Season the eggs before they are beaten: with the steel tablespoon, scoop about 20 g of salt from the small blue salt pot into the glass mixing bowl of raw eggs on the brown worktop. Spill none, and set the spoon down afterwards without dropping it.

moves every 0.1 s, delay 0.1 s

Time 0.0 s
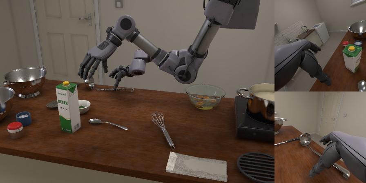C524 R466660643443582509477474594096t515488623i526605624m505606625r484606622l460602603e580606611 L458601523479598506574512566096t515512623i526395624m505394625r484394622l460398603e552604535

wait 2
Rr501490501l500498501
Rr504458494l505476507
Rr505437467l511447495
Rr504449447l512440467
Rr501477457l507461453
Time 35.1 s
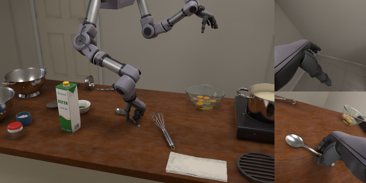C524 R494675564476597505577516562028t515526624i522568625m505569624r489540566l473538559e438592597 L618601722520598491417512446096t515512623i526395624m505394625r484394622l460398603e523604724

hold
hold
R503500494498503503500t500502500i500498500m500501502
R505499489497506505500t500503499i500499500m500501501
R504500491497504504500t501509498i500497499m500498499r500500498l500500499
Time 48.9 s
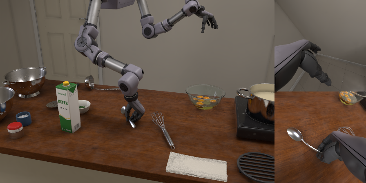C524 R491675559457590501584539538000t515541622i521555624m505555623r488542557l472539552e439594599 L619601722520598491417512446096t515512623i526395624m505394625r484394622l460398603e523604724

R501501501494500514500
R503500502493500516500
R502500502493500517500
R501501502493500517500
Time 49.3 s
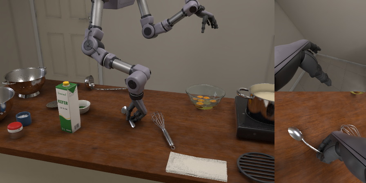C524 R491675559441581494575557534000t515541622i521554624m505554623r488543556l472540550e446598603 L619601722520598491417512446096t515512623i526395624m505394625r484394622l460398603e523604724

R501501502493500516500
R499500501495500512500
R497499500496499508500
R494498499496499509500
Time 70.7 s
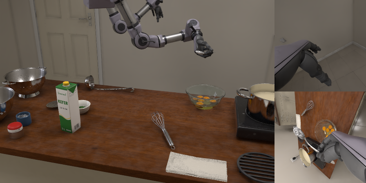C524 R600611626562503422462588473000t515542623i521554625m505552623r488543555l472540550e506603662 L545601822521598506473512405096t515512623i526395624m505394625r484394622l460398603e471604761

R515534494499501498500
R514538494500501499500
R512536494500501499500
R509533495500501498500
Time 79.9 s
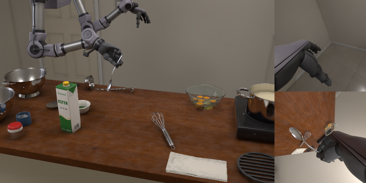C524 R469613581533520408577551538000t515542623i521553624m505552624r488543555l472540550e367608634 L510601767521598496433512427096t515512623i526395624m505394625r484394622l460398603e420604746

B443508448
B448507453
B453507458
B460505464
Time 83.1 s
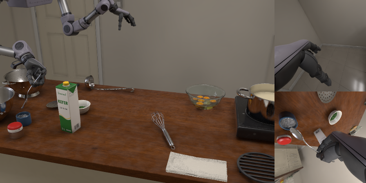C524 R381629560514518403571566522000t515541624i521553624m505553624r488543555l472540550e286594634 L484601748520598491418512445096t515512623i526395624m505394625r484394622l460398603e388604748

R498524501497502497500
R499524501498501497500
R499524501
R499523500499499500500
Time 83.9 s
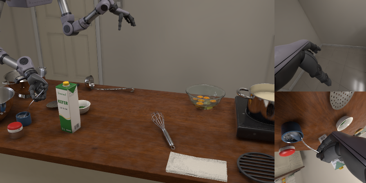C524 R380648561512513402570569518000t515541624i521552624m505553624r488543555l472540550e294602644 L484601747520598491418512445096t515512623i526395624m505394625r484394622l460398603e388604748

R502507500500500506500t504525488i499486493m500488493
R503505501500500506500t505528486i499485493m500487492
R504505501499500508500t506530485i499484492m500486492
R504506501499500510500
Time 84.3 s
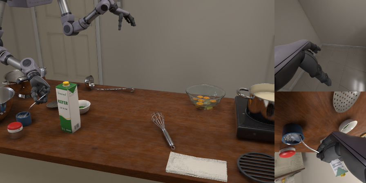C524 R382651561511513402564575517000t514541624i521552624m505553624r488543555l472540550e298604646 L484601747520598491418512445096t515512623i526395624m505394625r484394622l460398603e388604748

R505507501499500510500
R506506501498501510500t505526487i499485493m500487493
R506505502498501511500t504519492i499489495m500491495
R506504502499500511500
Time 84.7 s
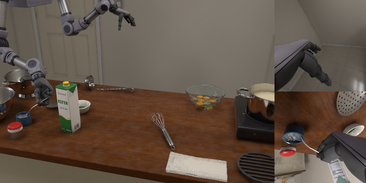C524 R384653561509512401551585515000t514541624i521553624m505553624r488543555l472540550e306606649 L484601747520598491418512445096t515512623i526395624m505394625r484394622l460398603e388604748

R506503501499500511500
R506503500498500511500
R507503501498500511500
R506503501498500511500
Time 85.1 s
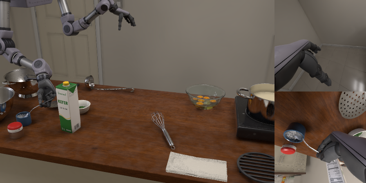C524 R387655562507511401536592512000t515541624i521553624m505553623r488543555l472540550e313608651 L484601747520598491418512445096t515512623i526395624m505394625r484394622l460398603e388604748

R506503501498500511500
R506503501499500510500
R507502501499501510500
R507503501498501511500
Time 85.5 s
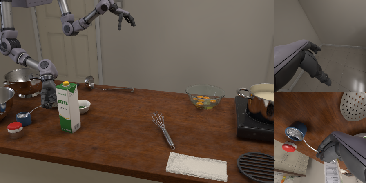C524 R389656562506509401521597510000t515541624i521553624m505552623r488543555l472540550e321609652 L484601747520598491418512445096t515512623i526395624m505394625r484394622l460398603e388604748

R507503501498500511500t503521490i499487494m500491495
R506503501498500511500t503520492i499488495
R505502501498500511500
R505501501499500511500m500492496
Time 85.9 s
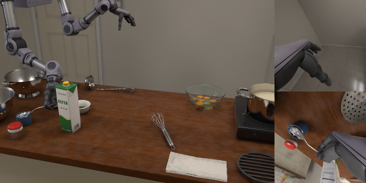C524 R392657563504506400505600507000t515541624i521554625m505552623r488543555l472540550e329609653 L484601748520598491418512445096t515512623i526395624m505394625r484394622l460398603e388604748

R505501501499500511500
R505500501498500511500
R504500501498500511500
R503499501498500511500
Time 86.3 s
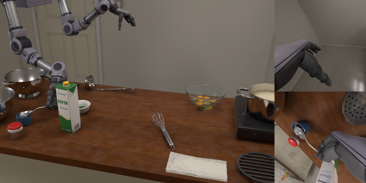C524 R394658563503504400488599504000t516541624i521554625m505552623r488543555l472540550e336608653 L484601747520598491418512445096t515512623i526395624m505394625r484394622l460398603e388604748

R503498501498500510500
R503497500498500511500
R503497500499500511500
R504497500499500510500t501520491i499486494m500493496
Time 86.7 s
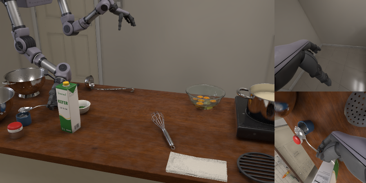C524 R395657563503502400472596501000t516541624i521554625m505551623r488543555l472540550e342607653 L484601748520598491418512445096t515512623i526395624m505394625r484394622l460398603e388604748

R503496501498501511500
R503495501498501511500
R503496500499500509500
R502496500499500506500
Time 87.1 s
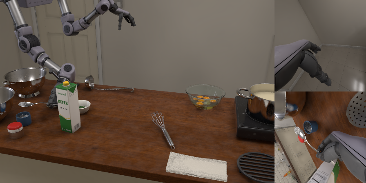C524 R396655563502500400457590499000t515541624i521554625m505552623r488543555l472540550e348605652 L484601748520598491418512445096t515512623i526395624m505394625r484394622l460398603e388604748

R501498500499500503500
Rt502523489i499485493m500492495
Rt503526487i499483492m500490495
Rt504529485i498481491m500489494
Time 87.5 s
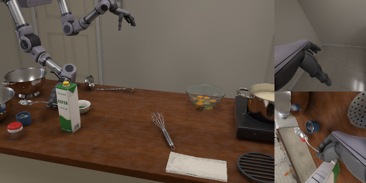C524 R397654564502499400453588498000t515541624i521554625m505552623r488543555l472540550e350604652 L484601747520598491418512445096t515512623i526395624m505394625r484394622l460398603e388604748

hold
Rm500489493
Rt503529485
hold
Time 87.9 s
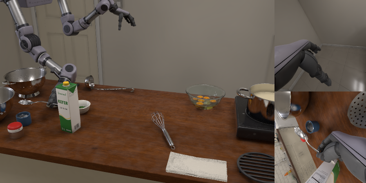C524 R397654563502499400454589498000t515542624i521554625m505551623r488543555l472540550e350604652 L484601747520598491418512445096t515512623i526395624m505394625r484394622l460398603e388604748

hold
hold
hold
hold
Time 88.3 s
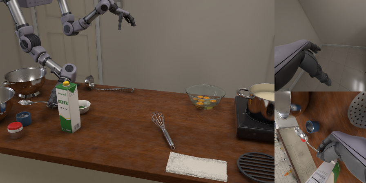C524 R397654563502499400454589498000t515542624i521554625m505551623r488543555l472540550e350604652 L484601748520598491418512445096t515512623i526395624m505394625r484394622l460398603e388604748

R500496500
R500492500
R499487500
R500480500
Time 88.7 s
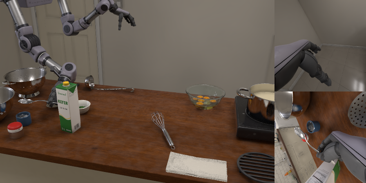C524 R397653564502499400454589498000t515542624i521554625m505551623r488543555l472540550e349605652 L484601748520598491418512445096t515512623i526395624m505394625r484394622l460398603e388604748

R500473500
R500467500
R500461499
R500456499
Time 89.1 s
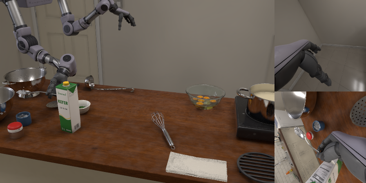C524 R397641564503499400454589498000t515542624i521554625m505551623r488543555l472540550e346606653 L484601748520598491418512445096t515512623i526395624m505394625r484394622l460398603e388604748

R501454499
R500456500
R500460500
R500465500
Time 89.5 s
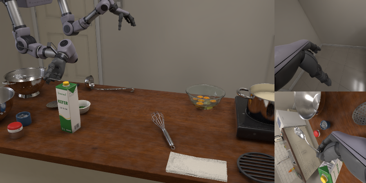C524 R397622564503500400454589498000t515542624i521554625m505551623r488543555l472540550e344606653 L484601748520598491418512445096t515512623i526395624m505394625r484394622l460398603e388604748

R500471500
R500477499
R500485499
R500491500
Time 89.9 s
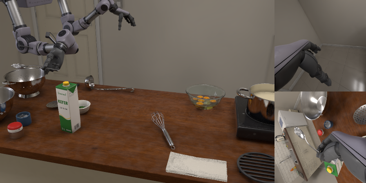C524 R397608563503499400454589498000t515542624i521554625m505551623r488543555l472540550e345606651 L484601748520598491418512445096t515512623i526395624m505394625r484394622l460398603e388604748

Ri498481490m500490494
hold
hold
B502500502
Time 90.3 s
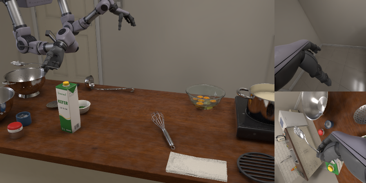C524 R397607564502499400454589498000t515542624i521554625m505552623r488543555l472540550e346605651 L484601748520598491418512445096t515512623i526395624m505394625r484394622l460398603e388604748

B509499507
B517499515
B526498523
B535498531
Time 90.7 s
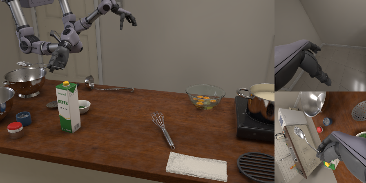C524 R406607563506499400454589496000t515542624i521554625m505552623r488543555l472540550e351605650 L487601750521598491419512442096t515512623i526395624m505394625r484394622l460398603e391604747

B543497538
B550497544
B557497550
B562498554
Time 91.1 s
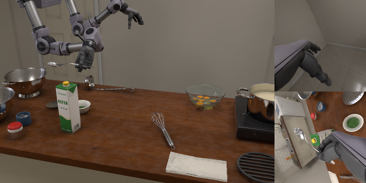C524 R443607565517499402454588491000t515542624i521554625m505552623r488543555l472540550e375605644 L501601760521598494427512433096t515512623i526395624m505394625r484394622l460398603e404604746

B564498556
B567497559
B568497561
B570498562
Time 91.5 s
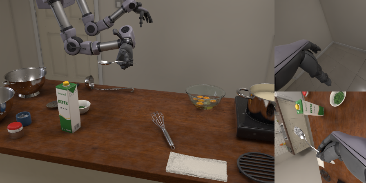C524 R496607575534499406457588483000t515542624i521554625m505552623r488543555l472540550e414605641 L519601777522597498440512421096t515512623i526395624m505394625r484394622l460398603e426604746

B568498560
B566498558
B562497555
B558497552
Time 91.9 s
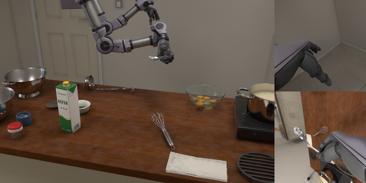C524 R548607595551499414460588475000t515542624i521554625m505552623r488543555l472540550e457605646 L534601798522597502455512411096t515512623i526395624m505394625r484394622l460398603e448604751

B552498547
B546498540
B538498534
B530498527
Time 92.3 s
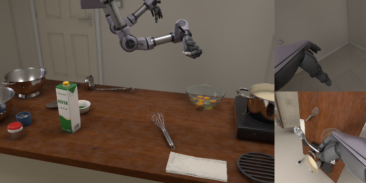C524 R582607615561499421464589471000t515542624i521554625m505552623r488543555l472540550e489605655 L542601814522597505467512406096t515512623i526395624m505394625r484394622l460398603e465604758

B522498520
B514498512
hold
hold
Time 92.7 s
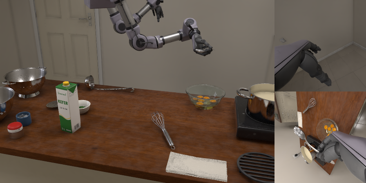C524 R598606626566499425466589469000t515542624i521554625m505552623r488543555l472540550e502605660 L546601823521597506473512404096t515512623i526395624m505394625r484394622l460398603e472604761

hold
hold
hold
hold
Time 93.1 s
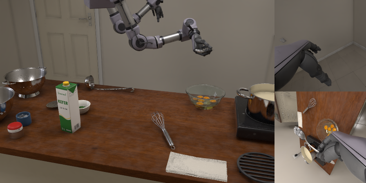C524 R597607626566499425466589469000t515542624i521554625m505552623r488543555l472540550e502605660 L545601823521598506473512405096t515512623i526395624m505394625r484394622l460398603e472604761

R502503500
R504506499
R507511499500501500500
R510516499500502500500
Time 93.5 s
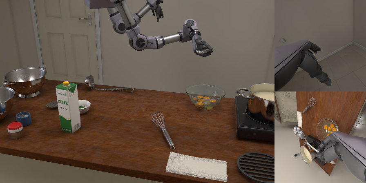C524 R599609626566499425466589469000t515542624i521554625m505552623r488543555l472540550e503605660 L545601823521598506473512405096t515512623i526395624m505394625r484394622l460398603e472604761

R513523498500502500500
R515530497500503500500
R515534496499503500500m500491495
R515538496500503500500
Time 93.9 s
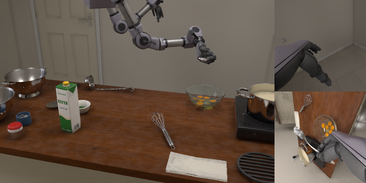C524 R604618625563498422465589470000t515542624i521554625m505552623r488543555l472540550e508603661 L545601823521598506473512405096t515512623i526395624m505394625r484394622l460398603e472604761

R512537496500503500500
R509532497500503500500
R506527497500502500500
R504521497501502500500
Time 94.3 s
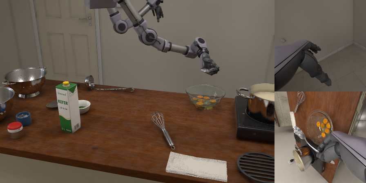C524 R609635623558497419464588470000t515542624i521554625m505552623r488543555l472540550e516598663 L545601823521598506473512405096t515512623i526395624m505394625r484394622l460398603e472604761

R501514498
R501509499
Rt503526487i499482492m500492496
Rt502519491i499486494m500495498
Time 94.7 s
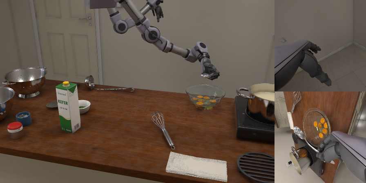C524 R610640622557497418463589472000t515542624i521554625m505552623r488543555l472540550e521596665 L545601823521598506473512405096t515512623i526395624m505394625r484394622l460398603e472604761

Rt502521490m500494497
Rt502524488i499483492m500492496
Rt503529485i498481491m500490494
R500500500502500498500
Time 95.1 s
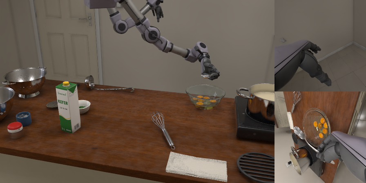C524 R610640622557498418463589472000t515542623i521554625m505552624r488543555l472540550e521596665 L545601823521598506473512405096t515512623i526395624m505394625r484394622l460398603e472604761

R500499500505500495500t504530485i498480490m500489494
R500498500509499491500
R501497500511499488500
R500497500512499488500
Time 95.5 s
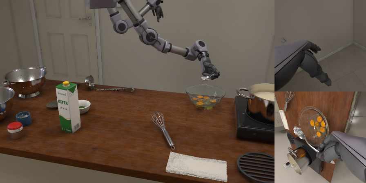C524 R610640622558500418471593479000t515542623i521554625m505552623r488543555l472540550e517598663 L545601823521598506473512405096t515512623i526395624m505394625r484394622l460398603e472604761

R500497500513499488500
R499496499512499488500
R499496498512499487500
R498495497512499487500
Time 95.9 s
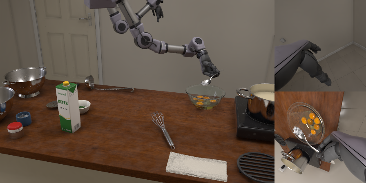C524 R610639622559505420491600500000t515542624i521554625m505552624r488543555l472540550e510602658 L545601823521598506473512405096t515512623i526395624m505394625r484394622l460398603e472604761

R497493496512500487500
R496492496513500487500
R496493496512500487500
R496493495512500487500
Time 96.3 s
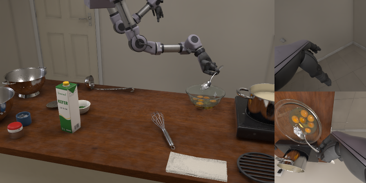C524 R609636621561509421511598519000t515542624i521554625m505552624r488543555l472540550e502605651 L545601823521598506473512405096t515512623i526395624m505394625r484394622l460398603e472604761

R495493494512499487500
R493492493512499488500
R492491492512500487500
R492490491512500487500
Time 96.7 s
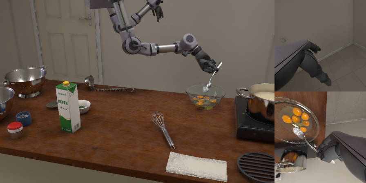C524 R606633618563512423529588537000t515542624i521554625m505552624r488543555l472540550e494606641 L545601823521598506473512405096t515512623i526395624m505394625r484394622l460398603e472604761

R491491491512500487500
R491490491512500487500
R491491491512500487500
R492491490512500487500
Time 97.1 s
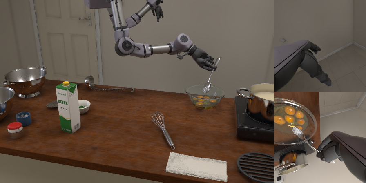C524 R602628614565513426545572552000t515542624i521554625m505552624r488543555l472540550e484604629 L545601823521598506473512405096t515512623i526395624m505394625r484394622l460398603e472604761

R491493490512500487500
R490494490512500487500
R489496489512500487500
R489497488512500487500
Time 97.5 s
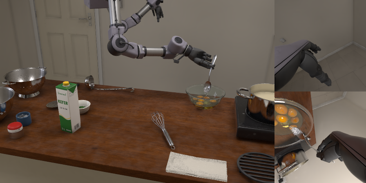C524 R598626610568514428557551564000t515542624i521554625m505552624r488543555l472540550e476598615 L545601823521598506473512405096t515512623i526395624m505394625r484394622l460398603e472604761

R489498489512499487500
R490498490512499487500
R490498490512500488500
R490498490512500488500
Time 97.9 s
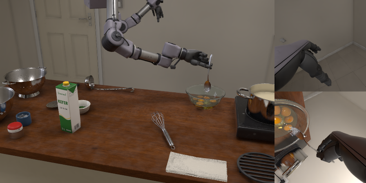C524 R593625606571514431564527571000t515542624i521554625m505552624r488543555l472540550e471588602 L545601823521598506473512405096t515512623i526395624m505394625r484394622l460398603e472604761

R490498489512500487500
R492499491510499489500
R494499494508499492500
R497499497505500496500
